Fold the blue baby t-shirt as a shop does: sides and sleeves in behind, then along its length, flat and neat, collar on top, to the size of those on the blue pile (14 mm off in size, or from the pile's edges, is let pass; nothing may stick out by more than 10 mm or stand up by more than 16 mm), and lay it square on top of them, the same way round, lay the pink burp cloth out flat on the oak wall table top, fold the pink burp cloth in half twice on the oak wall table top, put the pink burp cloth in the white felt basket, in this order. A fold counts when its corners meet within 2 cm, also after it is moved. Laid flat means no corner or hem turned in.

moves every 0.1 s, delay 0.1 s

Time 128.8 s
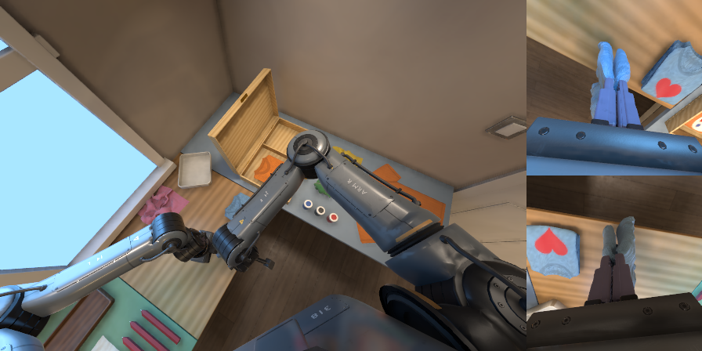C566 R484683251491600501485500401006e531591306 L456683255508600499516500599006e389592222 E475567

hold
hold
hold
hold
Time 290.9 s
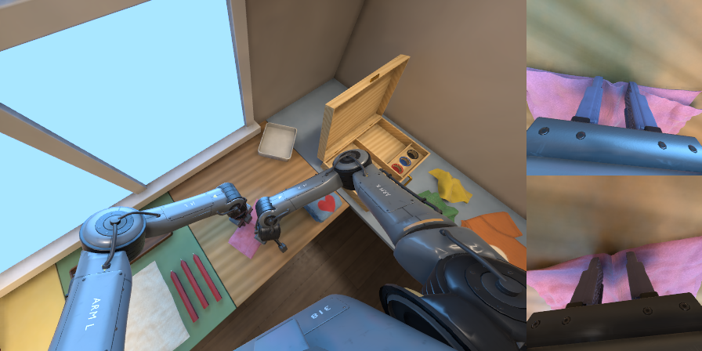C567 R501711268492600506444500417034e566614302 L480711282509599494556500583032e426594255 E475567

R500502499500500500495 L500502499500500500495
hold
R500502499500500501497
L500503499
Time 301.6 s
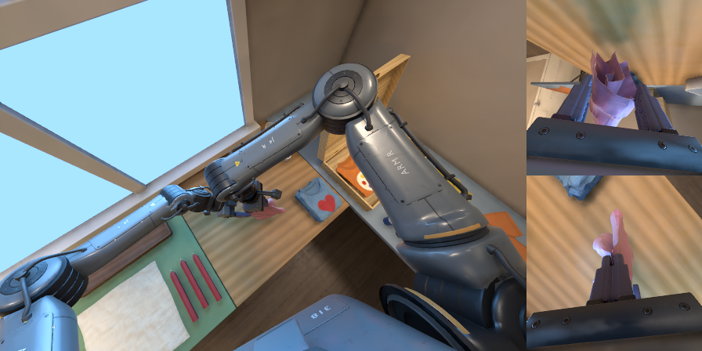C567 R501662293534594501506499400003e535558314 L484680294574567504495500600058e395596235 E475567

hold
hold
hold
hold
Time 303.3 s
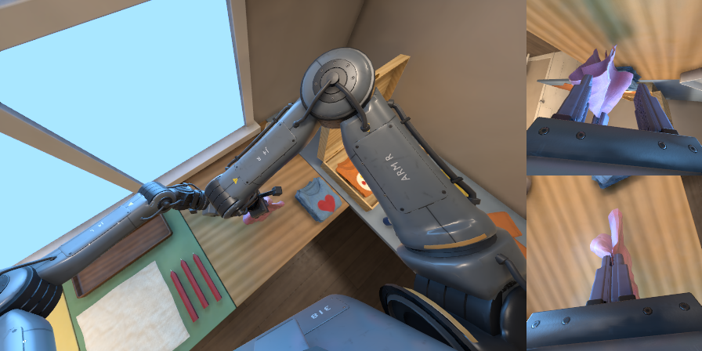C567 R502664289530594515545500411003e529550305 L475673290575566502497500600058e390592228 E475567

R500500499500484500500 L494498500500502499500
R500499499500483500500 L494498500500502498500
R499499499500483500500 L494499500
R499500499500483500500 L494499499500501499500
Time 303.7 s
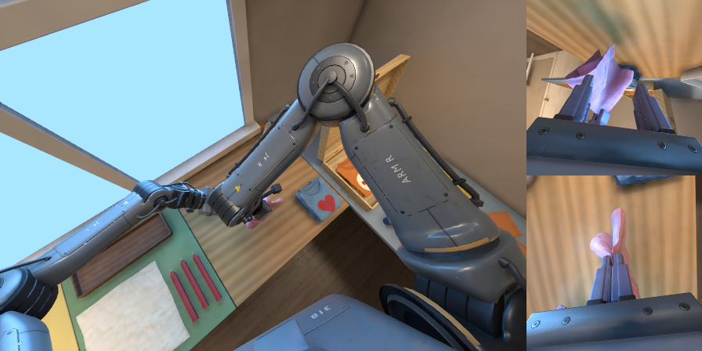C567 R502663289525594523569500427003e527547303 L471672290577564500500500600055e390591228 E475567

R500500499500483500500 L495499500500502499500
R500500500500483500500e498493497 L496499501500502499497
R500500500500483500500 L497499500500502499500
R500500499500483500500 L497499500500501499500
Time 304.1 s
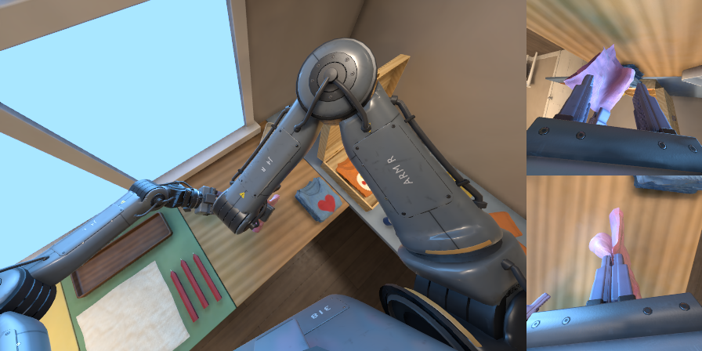C567 R502664288519594528583500445003e527546302 L469672290577563498502500600055e390590228 E475567

R500500498500482500500 L498499500500501499500
R500500499500482500500 L499499500500502499500
R500500500500482500500
R499500500500482500500
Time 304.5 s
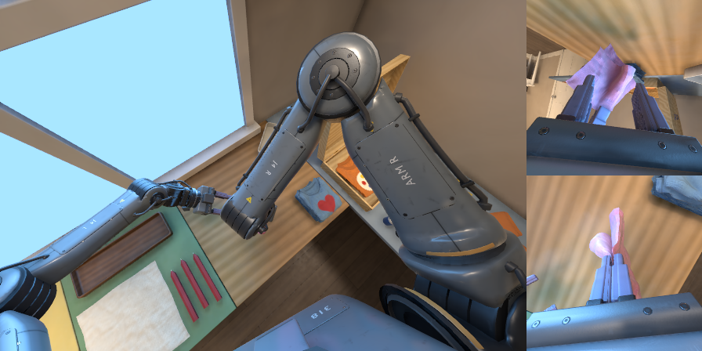C567 R502664288511594532595500469003e527544302 L468672290578562497504500600052e390590229 E475567

R499499499500483500500e502495499
R500499499500483501500
R500500499500482500500
R500500499500482500500
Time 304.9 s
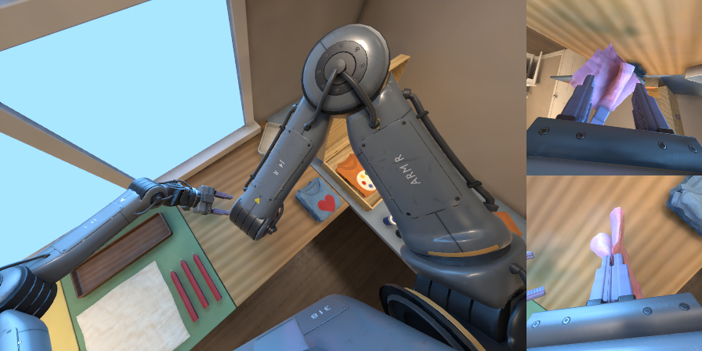C567 R501664287500594534600500499003e529542302 L468672290578562496505500600052e390590229 E475567

R499500499500482500500e512502507 L500501499
R500500499500482500500e519508512
R500500499500482500500e524512515
R500500499500482500500e524513514
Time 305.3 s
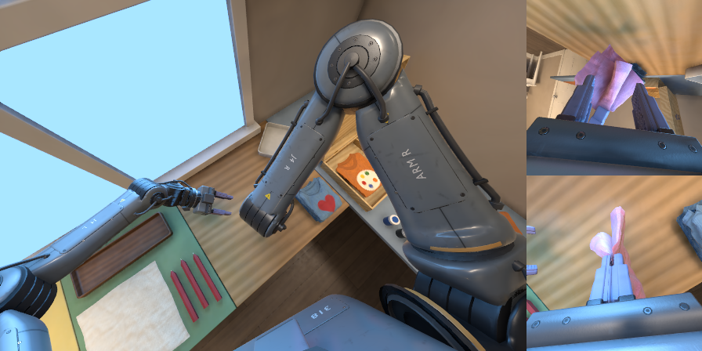C567 R501664287491594533596500527003e537545307 L469672290578562496505500600052e390590229 E475567

R499500500500483500500e528514515
R499500499500483501500e528516513 L501500500
R500500499500482501500e529515511
R500500499500482500500e531514510 L501501500500500499497
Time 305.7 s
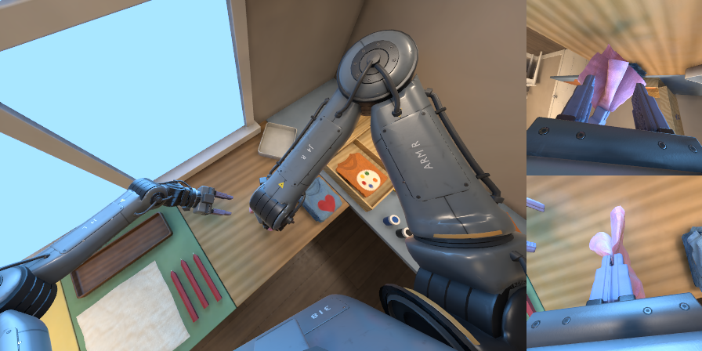C567 R501664287483594530587500549003e546549311 L469672290578562496505500600052e390590229 E475567

R500500500500483500500
R500500500500483500500 L501500500500500500500
R499500499500483500500e526509505 L501500500
R500500499500483500500e530515505
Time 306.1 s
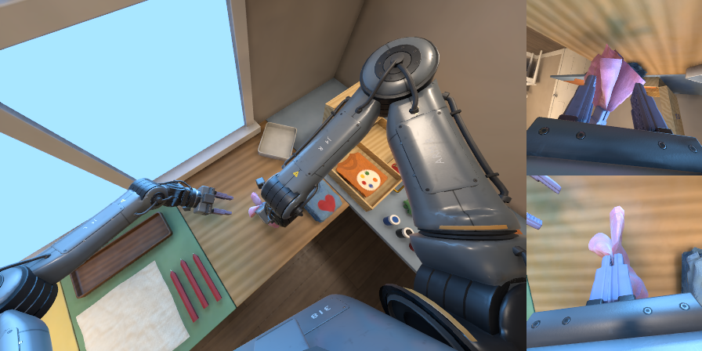C567 R499661290475594524569500573003e559553319 L468670293579561497504500600049e389588231 E475567

R500500499500483500500 L501501500
R500500499500483500500 L502501500
R500500499500483500500 L502502500
R500500499499484500500 L502502500
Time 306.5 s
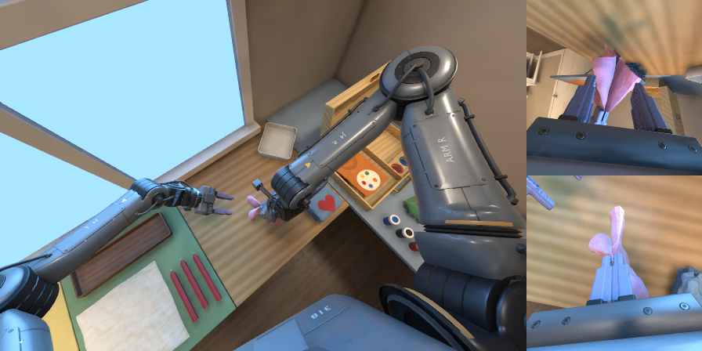C567 R499662290470594518551500586003e567555320 L468670293579561497504500600049e389589232 E475567

R499500499499484500500e520507500 L503503500
R499500499500484500500e520513500 L503503500
R500500500500485500500 L504503500
R500500500500485500500 L504503499
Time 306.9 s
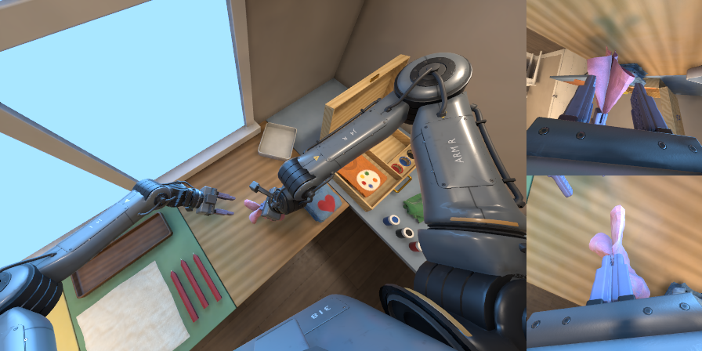C567 R501664286467594509526500597003e579561316 L471674290579561496505500600049e391592229 E475567

R500499500500485500500 L504503500
R500500499500486501500 L504503500
R500500500500492501500
R500500500500497500500
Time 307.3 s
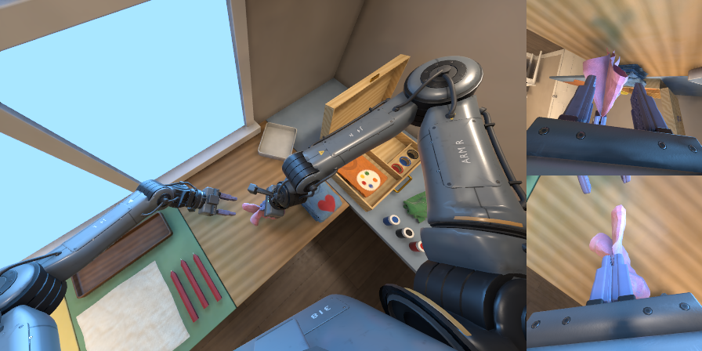C567 R501664286465594502505500600003e582561315 L473675290579561496505500600049e392593230 E475567

hold
hold
hold
hold
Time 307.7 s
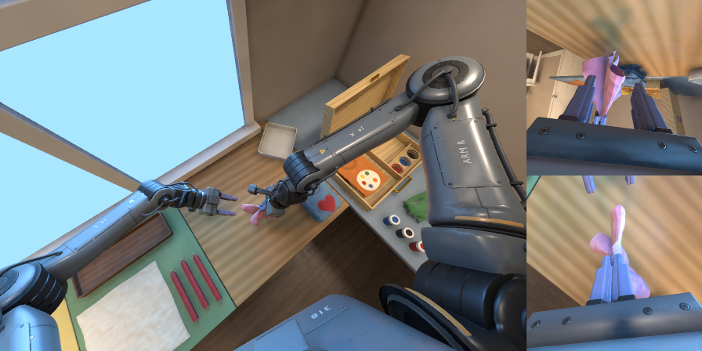C567 R501663286466594501504500600003e582560315 L473675290579561496505500600049e392593230 E475567

hold
hold
hold
hold
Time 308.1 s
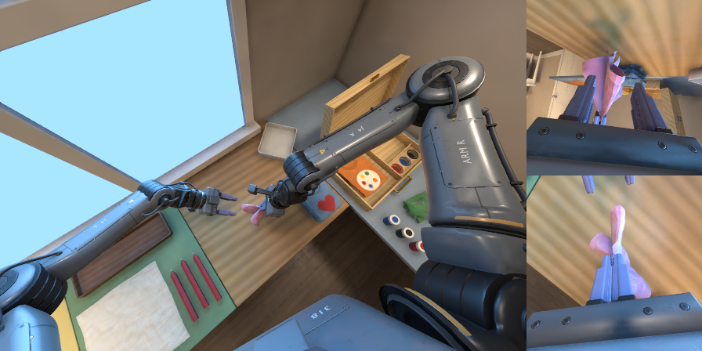C567 R500663286466594501504500600003e582560315 L473675290579561496505500600049e392593230 E475567

hold
hold
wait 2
L502501501501501501500
L504502503503502503500
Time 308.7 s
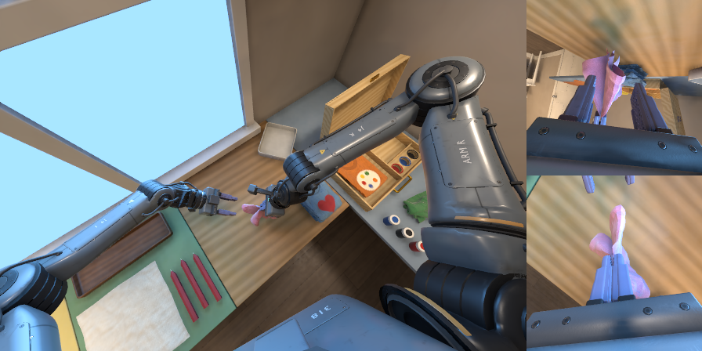C567 R500663286466594501504500600003e582560315 L473675290579561496505500600049e392593230 E475567

L507503504504503504500
L509504503504503505500
L511506502505503506500
L512507502505503505500
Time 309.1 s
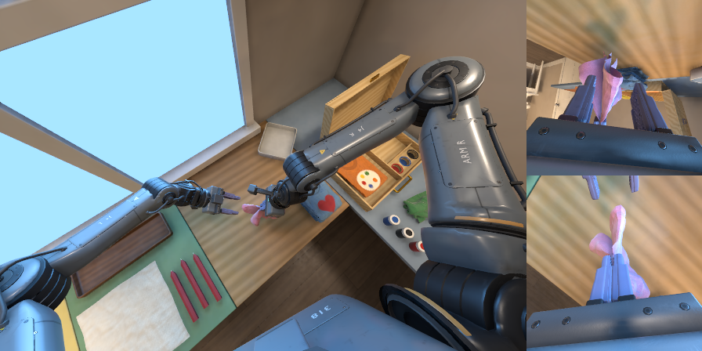C567 R500663286466594501504500600003e582560315 L476677291574567497509494599049e394592233 E475567

L513509502503502503500
L514511501
L513512500
L511512499
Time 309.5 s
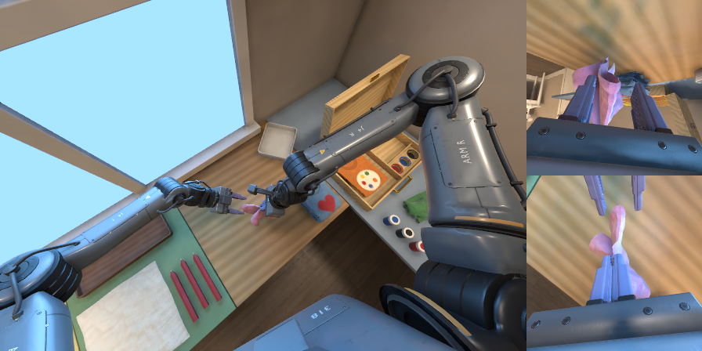C567 R501663286466594501504500600003e582560315 L481680292572570498512491599049e397593236 E475567

L505507500
hold
L500500500
hold
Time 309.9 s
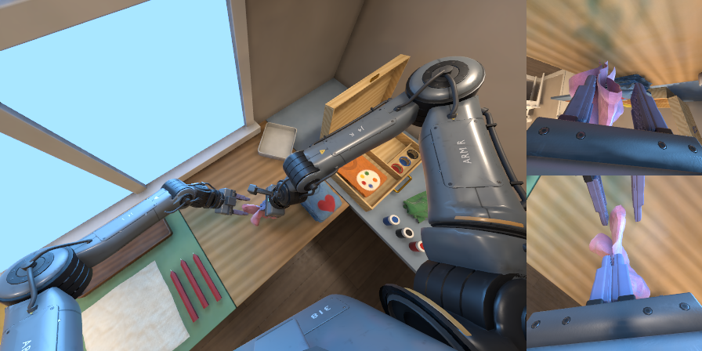C567 R500663286466594501504500600003e582560315 L484683292571570498512491599049e399596237 E475567

hold
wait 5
L497500499501500501491
L494500499501500501477e496493499
L493500499500500500500e497495500
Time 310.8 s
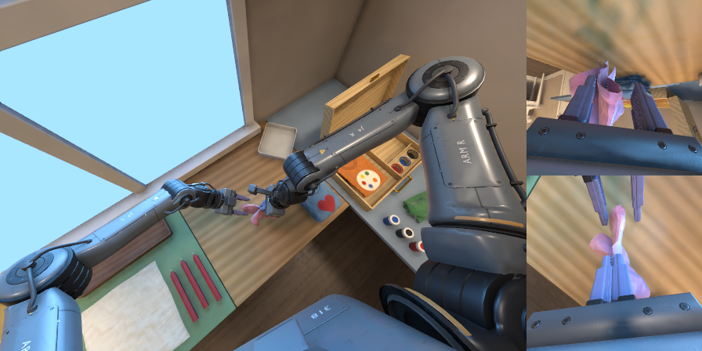C567 R501663286466594501504500600003e582560315 L484683291571570498512490599049e399596236 E475567

L494499500
hold
L499500500
L500500500500500500487
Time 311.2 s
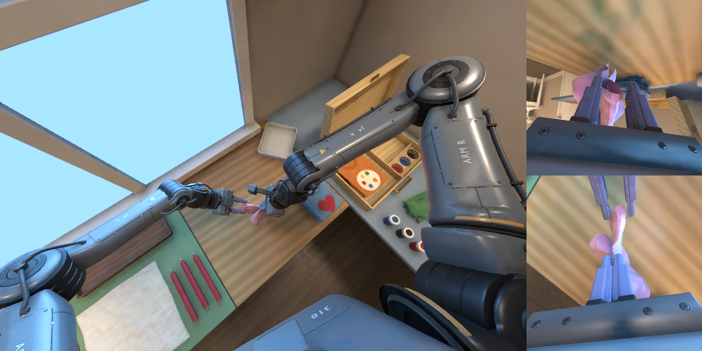C567 R500663286466594501504500600003e582560315 L481683291571570498512490599026e398594236 E475567

hold
hold
hold
L500500500500500500486
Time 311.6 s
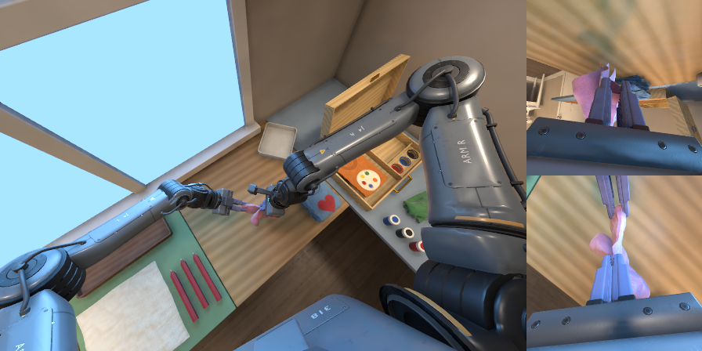C567 R500663286466594501504500600003e582560315 L481683291571570498512490599014e398594236 E475567

hold
hold
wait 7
R500498500 L500498500
R500491500e499490500 L500492500e500491500
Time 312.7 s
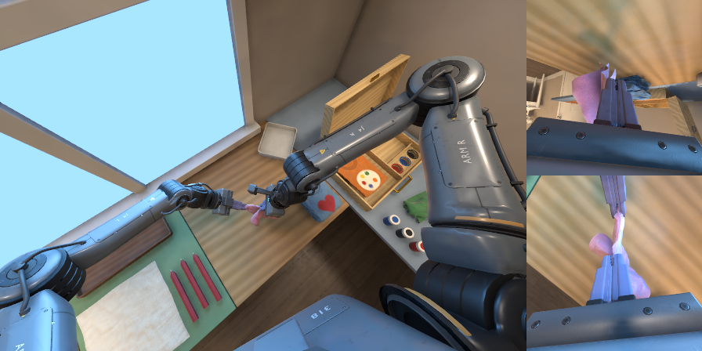C567 R501663286466594501504500600003e582560315 L481683291571570498512490599002e398594236 E475567

R500483500e499482500 L499483500e500483500
R500477500e499477500 L499477501e500478500
R500475500e500476500 L500475500e499477500
R500476499e500477500 L501476499e499478500
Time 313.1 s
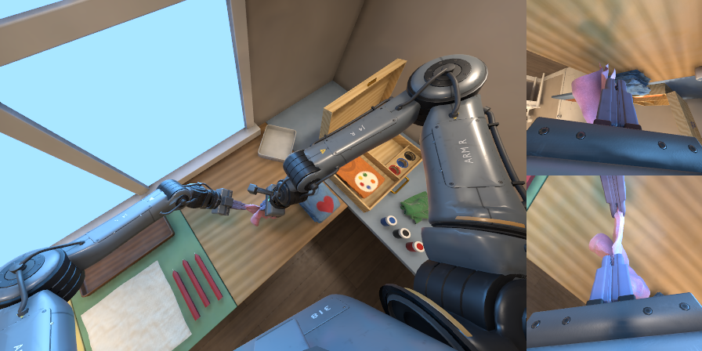C567 R501662284466594501504500600003e583559314 L482682289571570499511490599002e399594233 E475567

R500479500e500480500 L500479500e500480500
R500482500e499482500 L500483500e501481501
R500489500e498487501 L501489500e503485502
hold
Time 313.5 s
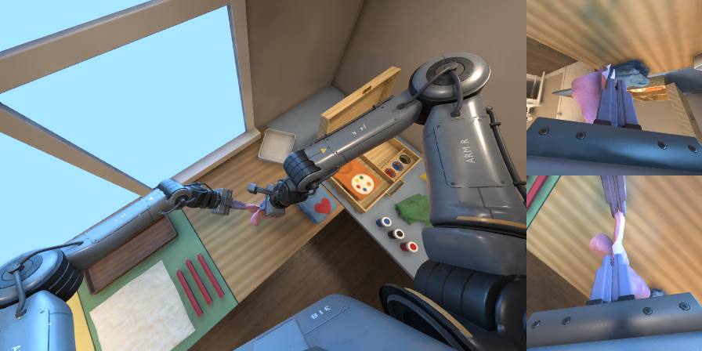C567 R498660288466594501503500600003e579557319 L479680294571570499511490599002e396591238 E475567

L500500499
hold
hold
hold
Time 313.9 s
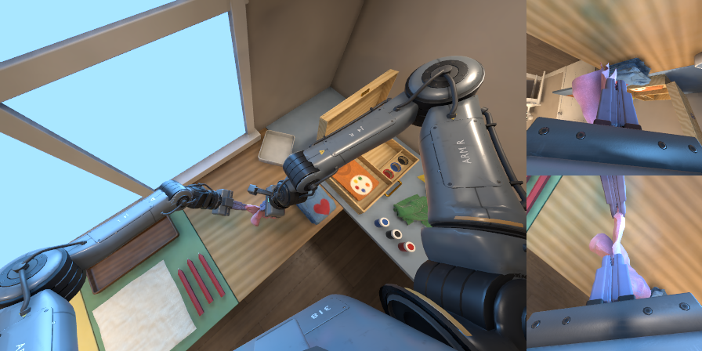C567 R498661287466594502505500600003e580557316 L479680292571570498512490599002e395591238 E475567

hold
hold
hold
hold
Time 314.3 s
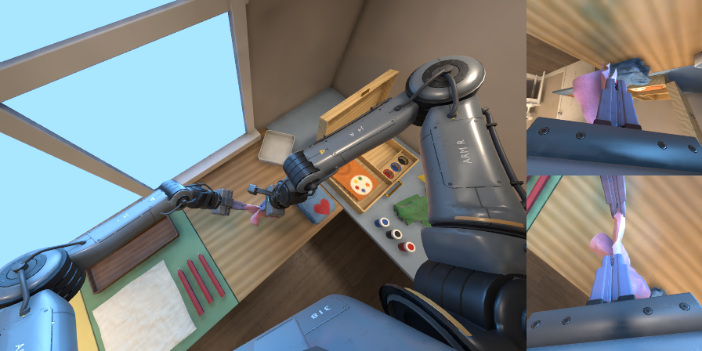C567 R498660287466594502505500600003e580557316 L479680292571570498512490599002e395591238 E475567

hold
hold
hold
hold
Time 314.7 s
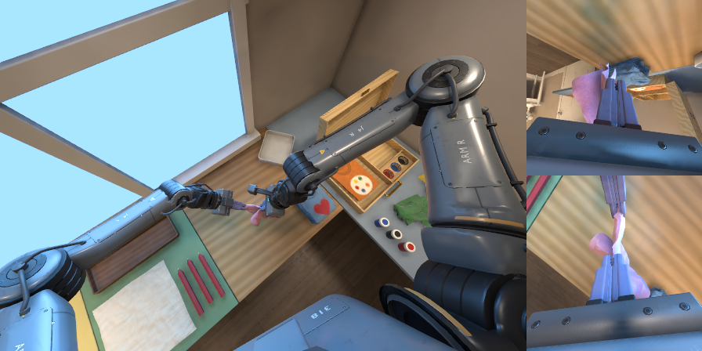C567 R498660287466594502505500600003e580557316 L479680292571570498512490599002e395591238 E475567

hold
R500500500500500500513
R500500500500500500529 L500499500
R500499500 L500497500
R500499500500500500535 L500496500
R502497501500502500500 L499496500499500501500
R506495501500504500525 L499496500499499501500
